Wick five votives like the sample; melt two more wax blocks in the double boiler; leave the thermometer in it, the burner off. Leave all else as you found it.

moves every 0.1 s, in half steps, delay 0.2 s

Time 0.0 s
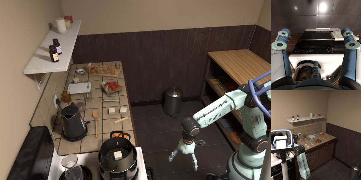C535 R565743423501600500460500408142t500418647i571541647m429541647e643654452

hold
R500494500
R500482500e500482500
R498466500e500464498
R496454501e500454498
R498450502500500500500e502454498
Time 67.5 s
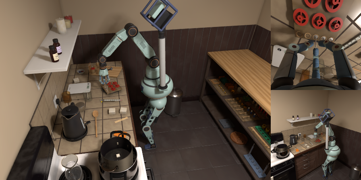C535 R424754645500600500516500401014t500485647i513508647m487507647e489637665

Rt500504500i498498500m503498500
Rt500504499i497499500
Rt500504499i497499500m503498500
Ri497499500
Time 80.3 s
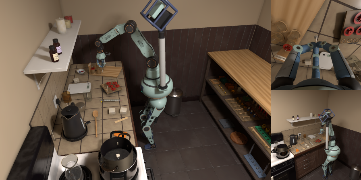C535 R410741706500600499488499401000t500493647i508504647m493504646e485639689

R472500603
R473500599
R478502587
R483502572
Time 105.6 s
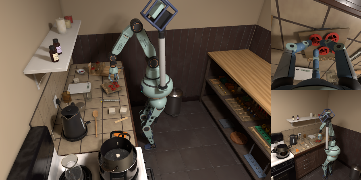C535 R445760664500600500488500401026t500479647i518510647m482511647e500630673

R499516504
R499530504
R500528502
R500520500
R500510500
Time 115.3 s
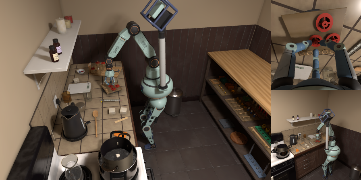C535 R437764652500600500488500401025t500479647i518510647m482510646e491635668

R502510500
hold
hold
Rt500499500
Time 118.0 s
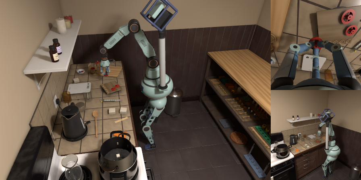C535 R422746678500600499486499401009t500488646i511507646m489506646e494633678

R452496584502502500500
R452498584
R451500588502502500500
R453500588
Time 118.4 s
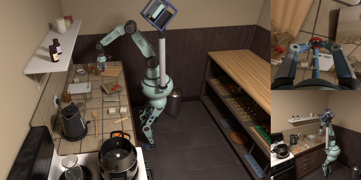C535 R412745697500600499485499401009t500488646i511507646m489506646e486638685

R453500586
R451500586502502500500
R451502586i488492493m513495493
R451502586500502502500
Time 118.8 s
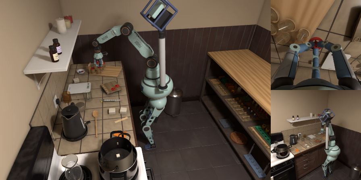C535 R401745716501600500484500401009t500488646i511507646m489506646e477646694

R451500586500502502500
R454500584502502500500
R460502575502502500500
R467504560
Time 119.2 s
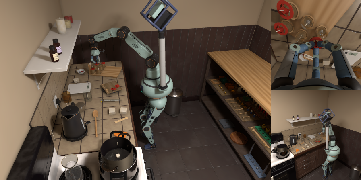C535 R390745735501600499482500402009t500488646i512506646m490506646e467659704

R477508542502502502500
R484512525
R493508513
hold
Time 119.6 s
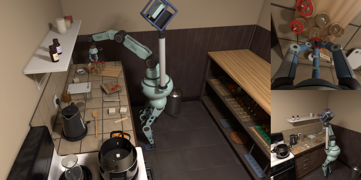C535 R385747745500600500481500402009t500488646i512506646m490506646e463668710

R500500500
hold
R500502500
R500512500
R502522500
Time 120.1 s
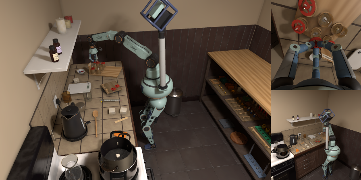C535 R384747745500600500481500402009t500488646i512506646m490506646e462669710

R502534500i487493493m512493493
R500538500
R500536500
R500530500
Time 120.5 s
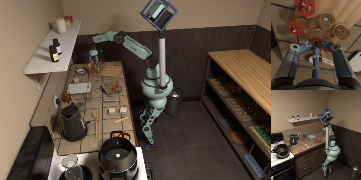C535 R385754745500600500481500402009t500488646i512506646m490506646e462670710

R500522500
R500516500
hold
hold
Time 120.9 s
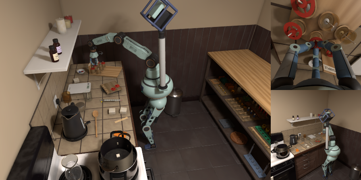C535 R385759746500600500481500402009t500488646i511506646m489506646e461672711

Rt500507497i490495495m509496495
Rt500502499i497498498m503498498
Rt500499500i501501500m499501500
Rt500497500i503502500m497502500
Rt500495500i504502500m496503500
Rt500492500i506503500m494504500
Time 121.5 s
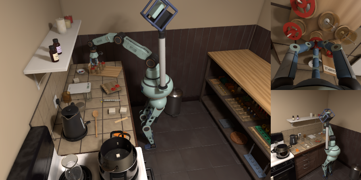C535 R385759745500600500481500402012t500487646i512507646m488506646e461672711

Rt500492501i507504501m493504501
Rt500493501m494504501
R500498500t500495501i505503501m495503501
R500482500m497502501
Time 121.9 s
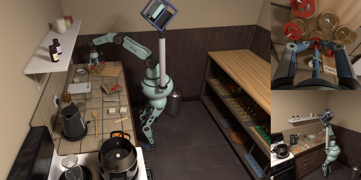C535 R385759745500600500481500402025t500479646i518510646m483510646e461672711

R500462498t500504499i495498499m505497498
R512452482t500510497i489494496m512493495
R526456465t500502500i498499500m501499500
R543472442t500501500i498499500m502499500
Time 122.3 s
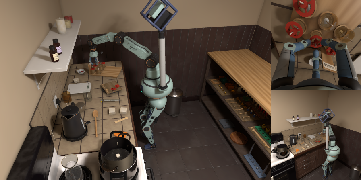C535 R385754745500600500481500402026t500478646i518511646m482510646e463668709

R555490424t500497502i504502503m495503503
R561498415t500498501
R561500415i503501501
R558500416
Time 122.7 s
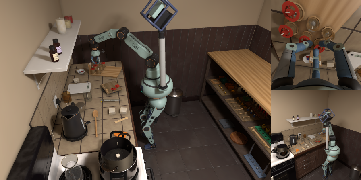C535 R395749731499600500481500402022t500480646i516510646m484509646e472652700

R560500417
R560500417
R561500415
R558500416
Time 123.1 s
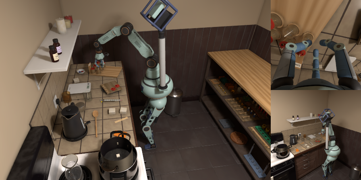C535 R409749712499600501481501402026t500479647i518510647m482510647e483641690

R558500416
R558500416
R561500415
R560500417
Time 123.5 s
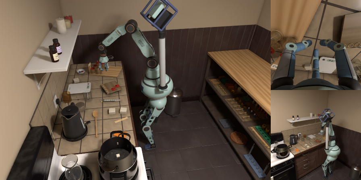C535 R422749694499600501481501402026t500479647i518510647m482510647e493634682

R560502417
R560504417
R561508415
R558514416
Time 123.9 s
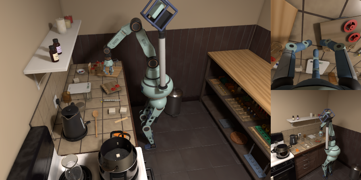C535 R436749675499600501481501402026t500479647i518510647m482510647e503629676

R555522422
R545530434496500499500
R533536450
R520538472
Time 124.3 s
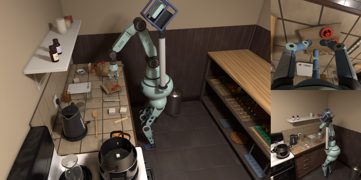C535 R448753657499600501481501402026t500479647i518510647m482511647e507628672

R509534488
R503520495
hold
hold
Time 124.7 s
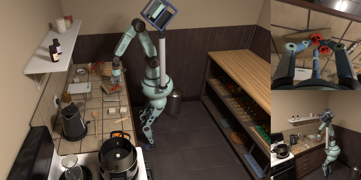C535 R452761652500600500481500402026t500479647i518510647m482511647e503629670

hold
R500516502
R499530504
R500528502
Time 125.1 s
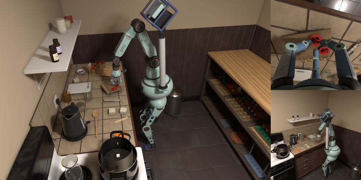C535 R452761652500600500481500402026t500479647i518510647m482511647e502630669

R500520500
R500510500
R500504500
hold
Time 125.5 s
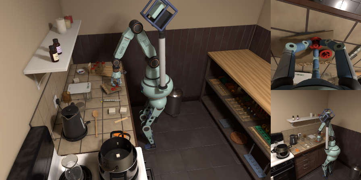C535 R452766652500600500481500402026t500479646i518510646m482510647e499631668

Ri500501500
hold
Rt500504500i496498500m504498500
hold
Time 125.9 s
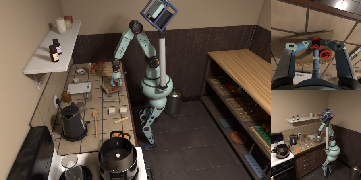C535 R452766652500600500481500402026t500479646i518510646m482510647e499631668

Rt500504500m504497500
Rt500504500i496498500m504497500
Rt500504500i496498500m504497500
Rt500504500i496498500m504498500
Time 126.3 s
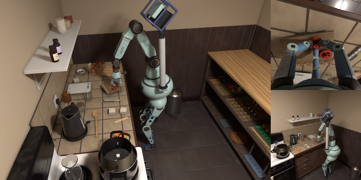C535 R452766652500600500481500402017t500483646i514508646m486508646e499632668

Rt500504500i501500500m500499500
Rt500502500
Rt500503498i494497497m506497497
Rt500506496i488493494m511494494
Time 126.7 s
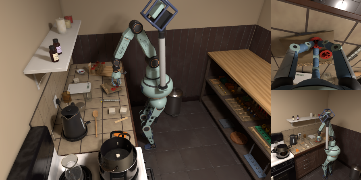C535 R452766652500600500481500402012t500487647i513508647m488507647e499631668

R500502500t500509495i485491492m515491492
R500490500m514493492
R500476502i486493493
R496458507
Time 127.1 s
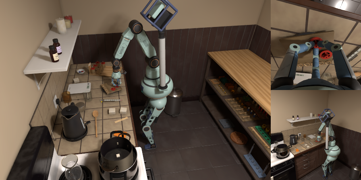C535 R452766652500600500481500402009t500488646i512506646m490505646e499631668

R490446518
R479444541i486493492
R465446562
R455460576
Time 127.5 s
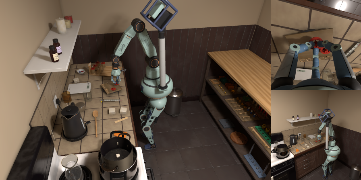C535 R450756655500600499481499402009t500488646i512506646m490505646e506628672

R451472586
R451484590
R451490590
R451496590
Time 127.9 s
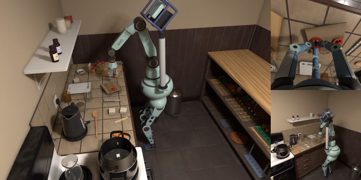C535 R441748672500600499481499402009t500488646i512506646m490505646e505628678

R449498589m514495493
R448500591
R448500591
R448500591
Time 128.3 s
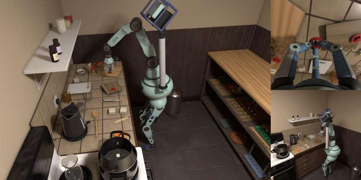C535 R429747692500600499481499402009t500488646i512506646m490505646e496632684

R449502589504500501500
R449502589
R448500591502500500500
R451500590
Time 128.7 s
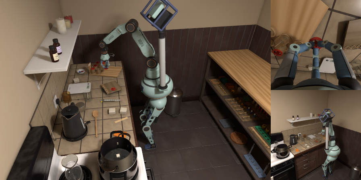C535 R418747712500600500481500402009t500488646i512506646m490505646e487638692

R451500590
R457500577
R464500564
R472500547
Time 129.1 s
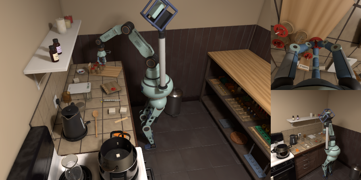C535 R407747732500600499481499402009t500488646i512506646m490505646e478647702

R481500533
R490500518
hold
R500500500
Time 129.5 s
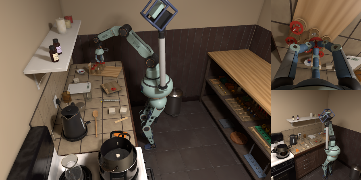C535 R401747742500600500481500402009t500488646i512506646m490505646e474652706

hold
R500502500
R498510500
R498522502
R498532502m514496493
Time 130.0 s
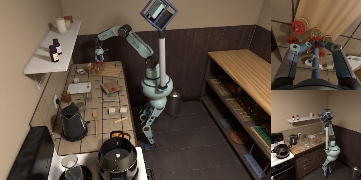C535 R401748742500600500481500402009t500488646i512506646m490505646e474653706

R500540500
R500538500
R500532500
R500522500
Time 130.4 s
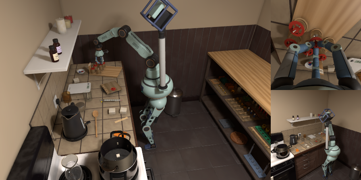C535 R401755742500600500481500402009t500488645i512506646m490506646e471656707

R500516500
R500508500
hold
hold
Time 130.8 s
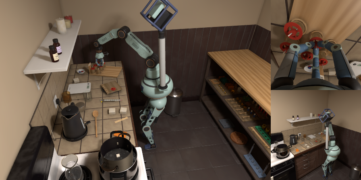C535 R401759742500600500481500402009t500488646i512506646m490506646e470657708

R500500500
hold
hold
hold
Rt500505497i490496495m509497495
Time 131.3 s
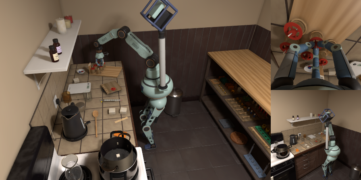C535 R401759742500600500481500402009t500488646i512506646m490506646e470657708

Rt500501499i498499499m502499499
Rt500498500i501501500m499501500
Rt500497500i503502500m497502500
Rt500494500i505503500m493504500
Rt500494500i506504500m493505500
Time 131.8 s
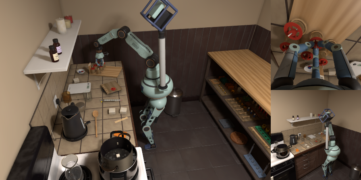C535 R401759742500600500481500402012t500486646i513507646m489506646e470657708

Ri506504500m495503500
Rt500498501i505503501m497502501
R500496500
R500480500
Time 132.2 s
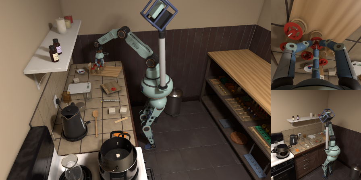C535 R401759742500600500481500402026t500480646i519511646m482510646e470657708

R503464495i499500500
R511454478i498499500
R517458457m500499500
R527476432i498499500
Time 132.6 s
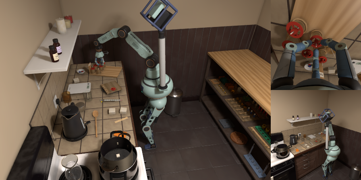C535 R401754741500600500481500402028t500479647i520512647m481511647e473653705

R536492414
R540498406
R538500406
R538500408
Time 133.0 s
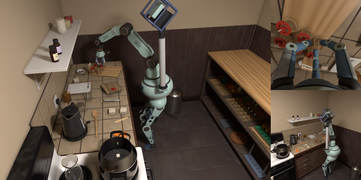C535 R408749725499600500481500402026t500479647i518511647m481510647e481643696

R538500408
R538500408
R538500408
R537500410
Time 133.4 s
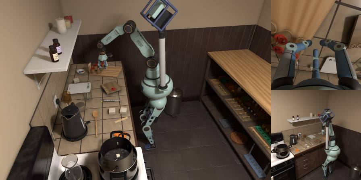C535 R417749704500600501481501402026t500479647i518511647m481510647e488637687

R538500408
R538500408
R540500408
R540502408
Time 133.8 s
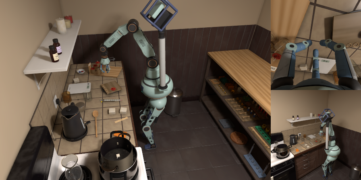C535 R425749684500600501481501402026t500479647i518511647m481510647e495633679

R538502408
R538504406
R538508406
R538516408
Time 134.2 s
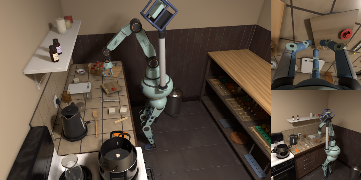C535 R434749664500600501481501402026t500479647i518511647m481510647e500630673

R536524416
R528532432
R520538451
R510538471
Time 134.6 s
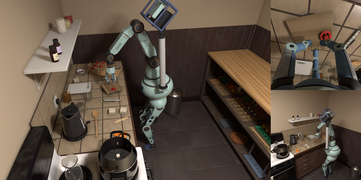C535 R442753645500600501481501402026t500479647i518511647m481510647e500631666

R504530489
R501514496498500500500
hold
hold
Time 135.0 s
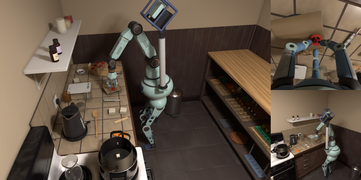C535 R444761639500600501481501402026t500479647i518511647m481510647e497633664

R500516502
R498530502
R498528500
R500520500
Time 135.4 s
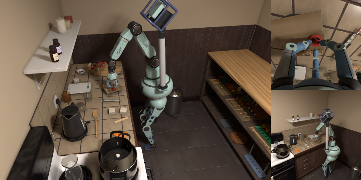C535 R444763639500600500481500402026t500479647i518511647m481510647e495634663

R500510500
hold
hold
Rt500505500i496498500m505498500
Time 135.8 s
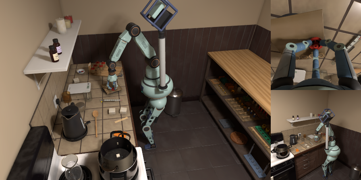C535 R444766639500600500481500402026t500479647i518510646m481510647e493635662

hold
Rt500505500i496497500m505498500
Rt500505500i496497500m505497500
Rt500505500i496497500m505497500
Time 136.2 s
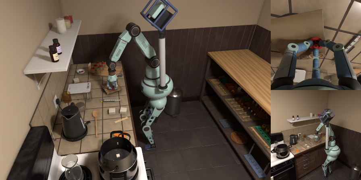C535 R444766639500600500481500402017t500484647i515509647m486508647e493635662

Rt500505500i496498500m505497500
Rt500506500i500500499m501500500
Rt500504498i495498497m505497497
Rt500507496i490494495m510494494
